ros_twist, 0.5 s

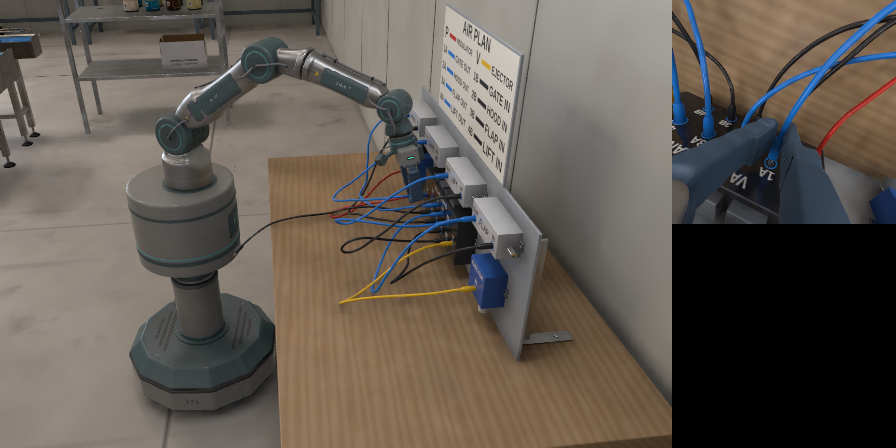R 707 -355 913, 23 -17 -96, -11 97 -20, 10. Base. Camera 487 -1783 1663, 1 87 -50, 100 -1 -1

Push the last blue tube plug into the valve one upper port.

twist: {linear: {x: 0.009, y: 0.001, z: -0.008}, angular: {x: 0.00, y: 0.01, z: 0.00}}
gripper: {position: 0.000}
cmd_vel: {linear: {x: 0.000, y: 0.000}, angular: {z: 0.000}}
